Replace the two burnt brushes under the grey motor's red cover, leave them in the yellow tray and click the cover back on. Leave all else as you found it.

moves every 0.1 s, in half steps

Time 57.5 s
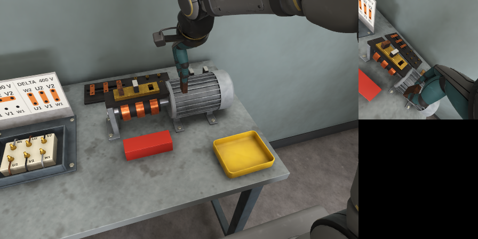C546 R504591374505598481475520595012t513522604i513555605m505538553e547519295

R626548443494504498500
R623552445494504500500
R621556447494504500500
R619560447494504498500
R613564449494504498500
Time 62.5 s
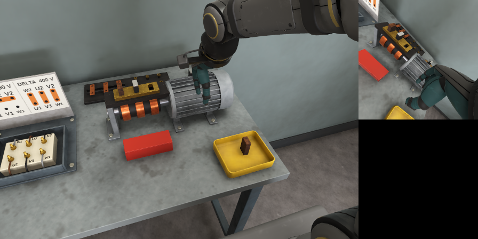C546 R510596366506597478477523595026t513512604i513566606m505536562e550516287

R359466540504496502500
R359476540506496502500
R357484540e445540577
R357490542506496502500
R359496542
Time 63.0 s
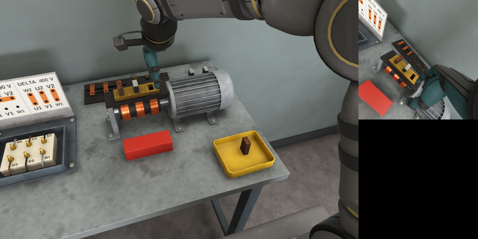C546 R482591374506598480475520595026t513512604i513566606m505536562e540523302

R367512538506496502500
R382528533
R416544523
R453552515
R482552507
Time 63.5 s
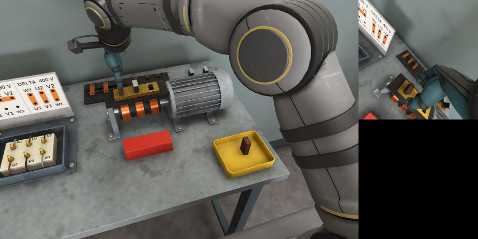C546 R461596380506598482473518594026t513512604i513566606m505536562e527535312

R496546504
R500532502
hold
hold
hold
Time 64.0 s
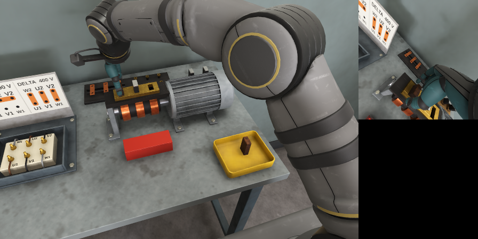C546 R460602380505598483473518595026t513512604i513566606m505536562e525537313

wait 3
R502498500
hold
hold
R502498500t500505501i500495500
hold
Rt500505500i500495500
Rt500505500i500495500
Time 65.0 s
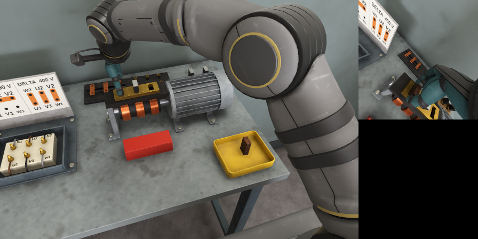C546 R460602380505598483473518595020t513516605i513562606m505536562e526537313

Rt500505500i500495500
Ri500494500
Rt500504500i500494500
Rt500505500i500499500
Rt500503499i500496499
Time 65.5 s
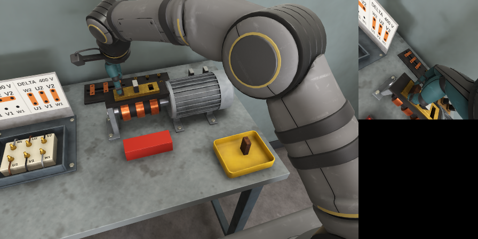C546 R460602380505598483473518595013t513521605i513557606m505536562e526537313

Rt500507498i500492497m500500499
Rt500510497i501487496m500500497
Rt501511497
R502492498m500500497
R502480498m500500497
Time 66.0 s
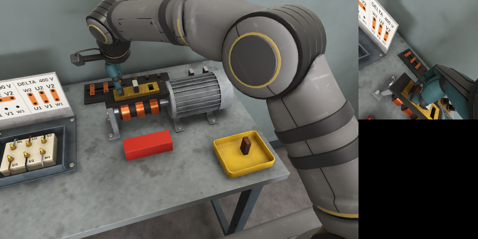C546 R460602380505598483473518595011t513522604i512556605m505536559e526537313

R502468500
R502460500m500500497
R502452500
R504444500
R514440495m500500498
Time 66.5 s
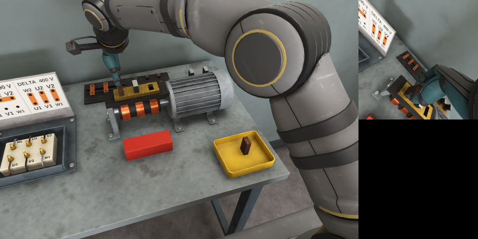C546 R460595380505598483473518595011t513522604i512556605m505536555e526536312

R537438486
R566450474498502500500
R594472462t500510498m500501499
R615500453496504500500
R625522447
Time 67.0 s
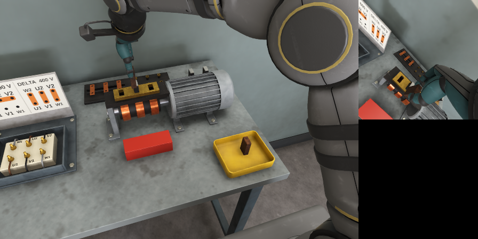C546 R472587375505598482473518595012t513522604i512556605m505537553e536526305

R627538446494504498500
R627546447
R625550447494504498500
R625550447494504498500
R625550447
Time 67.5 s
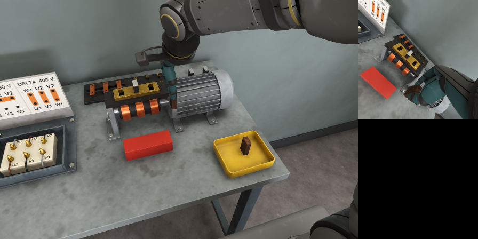C546 R497595364505598480476521595012t512522604i512555605m505537553e548517290

R625548447494504498500
R625550447
R623548447494504498500
R621550449
R615548453494504500500
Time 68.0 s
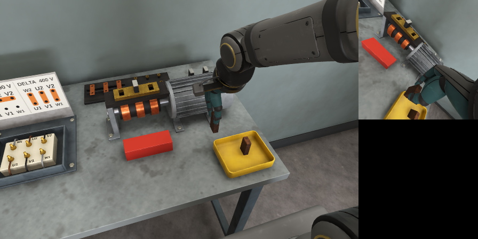C546 R522605354505597477478524595012t512522604i512555605m505537553e554515277

R599548460
R572548470
R543540483
R523526491
R508512498500500498500
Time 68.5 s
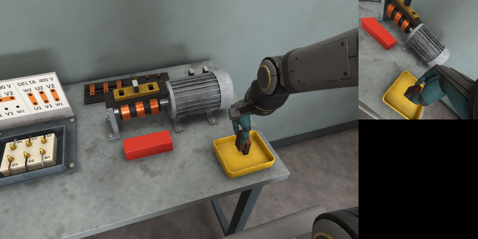C546 R535614348505597475479526594012t512522604i512555605m505537553e555515274

hold
hold
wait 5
R500500502
hold
hold
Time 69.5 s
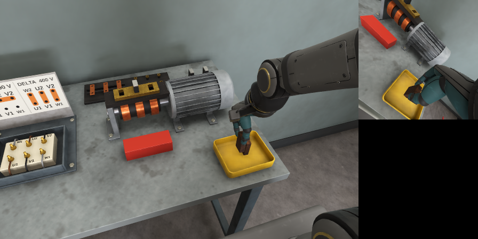C546 R536614348505597475479526594012t512522604i512555605m505537553e555515275

R500512502
R500528502
R500544502
R500552500
R500550500
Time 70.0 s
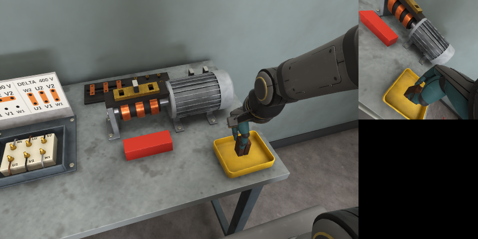C546 R536620348506597475479526594012t512522604i512555605m505537553e554515279

R500542500
R500534500
R502528500
hold
R502510502
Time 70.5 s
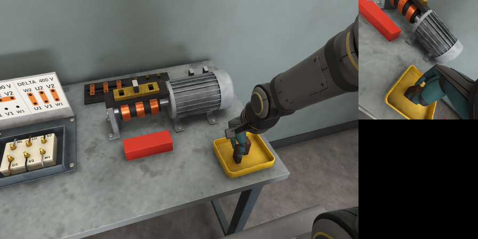C546 R536627348505597475479526594012t512522604i512555605m505537553e553516285

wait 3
Rt500505499i501494499
R500498500t500501500i500501500
Rt500499500
R500494502t500498500i500502500
R500482502t500498500i500502500
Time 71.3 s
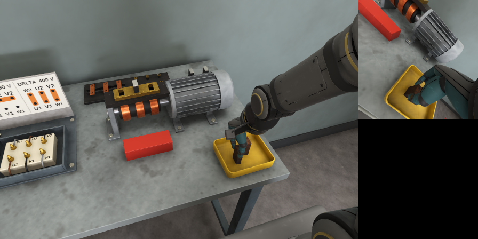C546 R536627348505597475479526594014t512520605i512558605m505537553e553516286

R500466502t500497500i500502500
R500446506t500492500i500508500m500499503
R499428514m500500505
R496410538502500500500m500500505
R490400566506500502500m500500505
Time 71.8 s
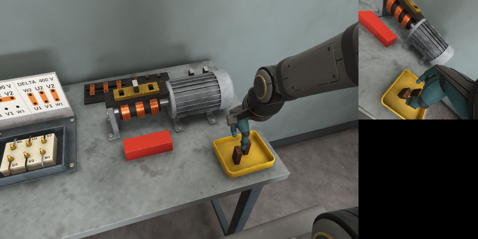C546 R535616350505597475479525595026t512513605i512565605m505537557e555515278

R487396591508498502500m500500504
R484402607510498503500m500500503
R483424621512498503500m500500502
R480450633512498503500
R480476641512498503500
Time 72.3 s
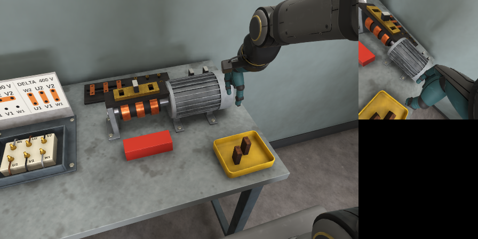C546 R532599370504598481478519596027t512512605i512566605m505537562e554516285

R477492647514498503500
R477500651514498503500
R477504651516498505500
R477506651516498505500
R477508651516498505500
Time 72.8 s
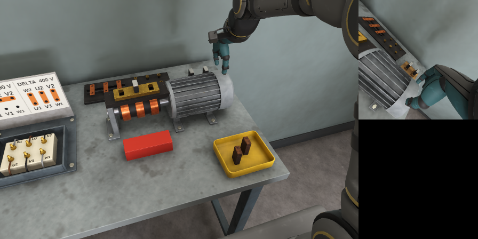C546 R527598400502599490476510597027t512512605i512566605m505537562e550524307

R477512651516498503500
R479520647516498503500
R483546623514498503500
R486572593
R493582556508498502500
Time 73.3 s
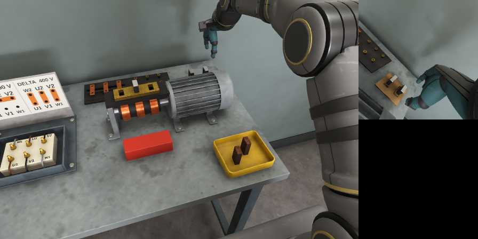C546 R523604427501600498475502597027t512512605i512566605m505537562e547542327

R496572528
R499548510
hold
hold
hold
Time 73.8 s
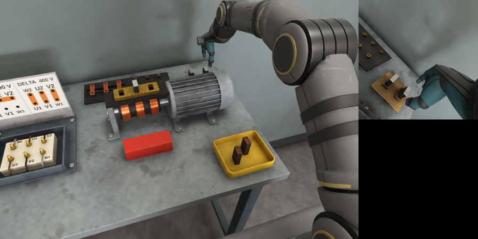C546 R523614430500600500474500597027t512512605i512566605m505537562e547548331

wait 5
R500498498
hold
hold
hold
R500516508
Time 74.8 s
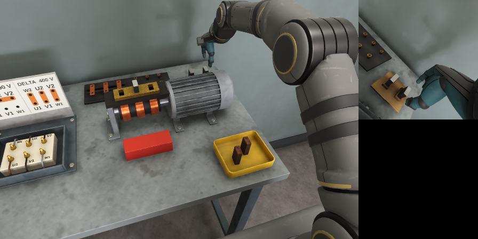C546 R522614430500600500474500597027t512512605i512566605m505537562e547548331

R495534516
R495550516
R495554512
R500552506
R500546504
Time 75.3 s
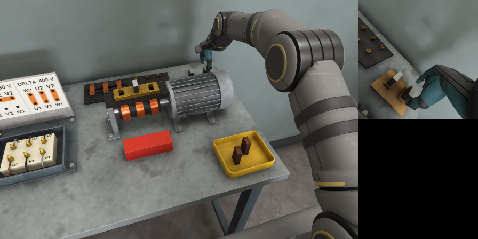C546 R522622432500600500474500597027t512512605i512566605m505537562e546554334

R500532502
hold
hold
hold
hold
R502498500t500503500i500497500
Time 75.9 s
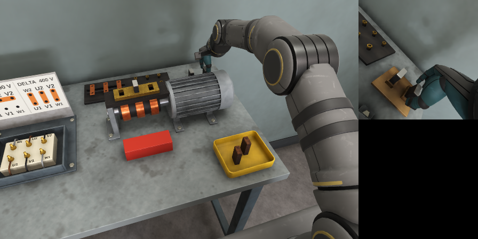C546 R521626433500600500474500597027t512512605i512566605m505537562e546556334

Rt500505500i500495500
Ri500495500
Rt500505500i500494500
Rt500505500i500494500
Rt500505500i500494500
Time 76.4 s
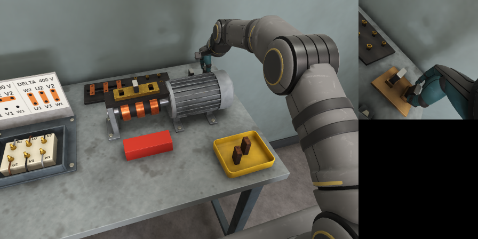C546 R522626433500600500474500597017t512518605i513559605m505537562e546556334

Rt500505500i500494500
Rt500505500i500494500
Rt500502499i500497499
Rt501506498i501494498m500500499
Rt501510497i502490497m500500497
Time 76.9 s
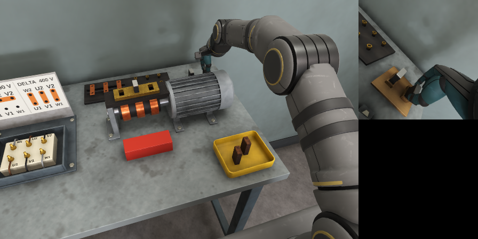C546 R522626433500600500474500597012t512521604i513555605m505537562e546556334

Rt501512497i502489497
Rm500500497
R500486500m500500497
R500472500
R500456500m500500497
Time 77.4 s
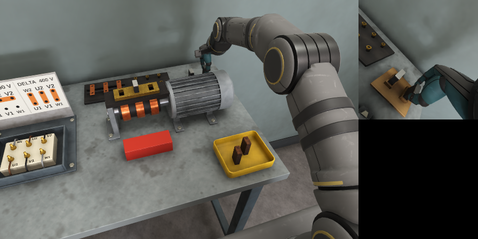C546 R522624433500600500474500597011t512522604i513554605m505537557e546555334

R502442498
R500418498
R496398496m500500498
R481386481500500502500
R460390460500500504500
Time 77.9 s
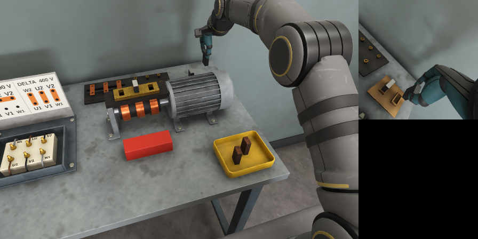C546 R520607431499600501474499597011t512522604i513554605m505537554e546549331

R438404436500500508500m500501498
R421422419501500512500
R411438409501500514500
R406448402501498514500
R402456400501498514500
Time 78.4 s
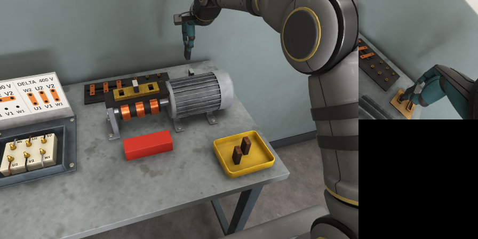C546 R504592415491600502474496596012t512522604i513554605m505538552e543533318

R402460400501498514500
R402466400501498514500
R402470400501498514500
R398478398501498514500
R400488400501498514500
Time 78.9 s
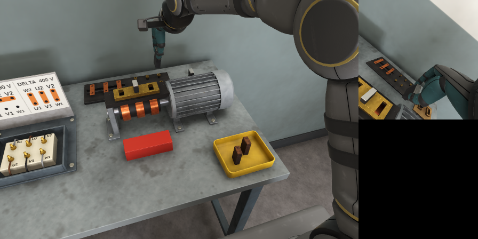C546 R483586395482598503474492596012t512522604i513554605m505538552e539524304

R402496402501498514500
R409500408501500514500
R428506428501500512500
R449512449
R472512470
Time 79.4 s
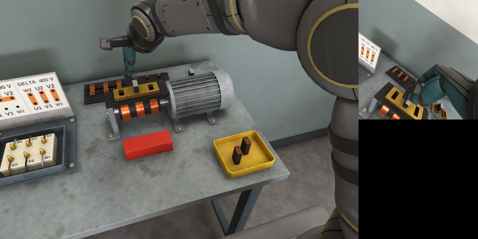C546 R468587380474597504474489596012t512522604i513554605m505538552e536521295

hold
hold
R502500500
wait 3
Rt502511498i501489497
R502500502
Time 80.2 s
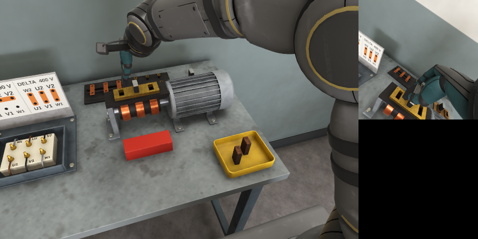C546 R467588379474597504474489596012t512522604i513554605m505538552e535521295

hold
hold
hold
R494508506500500502500
R487516509
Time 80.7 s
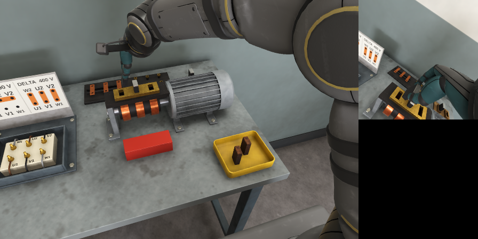C546 R466588379474596504474489596012t513522605i513554605m505538552e535521295

R481526511
R481528511498498500500
R485530509
R490526505
R496522504
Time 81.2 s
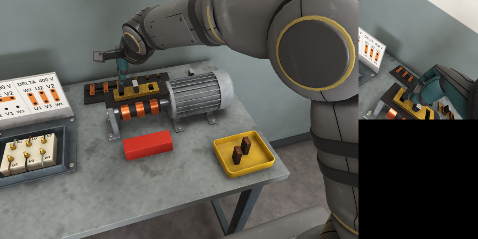C546 R463594381474596503473490596012t513522605i513554605m505538552e532524298

R500516502
R504510500
R508508500
R510506497
R508504496
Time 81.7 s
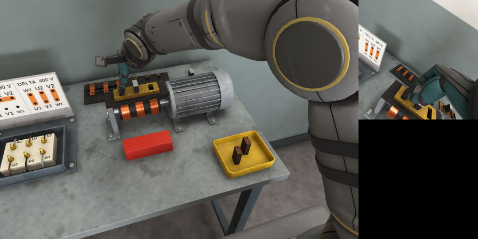C546 R464596380474596503473490596012t513522605i513554605m505538552e531524299

R500504496499500490500
R492506500497500478500t500511497
R486508501496498472500
R486508503496498472500
R488510503495498476500
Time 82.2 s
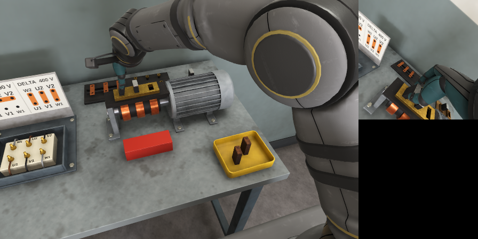C546 R462597380487599501471496596011t513522604i512555605m505538552e528526299

R490510503497500478500
R492508502
R496506502498500492500
hold
hold
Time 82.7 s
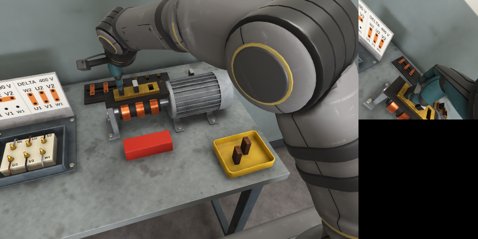C546 R461599380496600499471499596012t513522604i513555605m505538552e524529301

hold
R500508502500500498500
R500514502500500496500
R498520502498500494500
R498522502498500494500
R500518502498500494500
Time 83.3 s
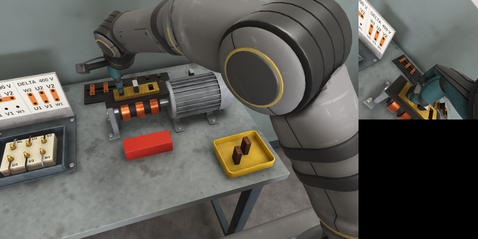C546 R460601381498600499471500596012t513522604i513555605m505538552e522531302

hold
hold
R502500502
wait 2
Rt500505499i501494499
R502498502t500501500i500501500
R502496502t500499500
R502494502t500499500i500502500
